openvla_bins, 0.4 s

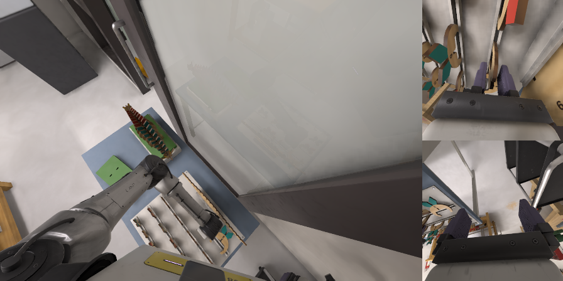R 317 572 565, -14 61 78, 60 68 -42, 94. L -23 431 760, -14 48 86, 71 -56 42, 24. Camera 940, 0 -37 -93

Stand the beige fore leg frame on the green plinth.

128 128 128 128 128 128 255 128 128 128 128 128 128 0
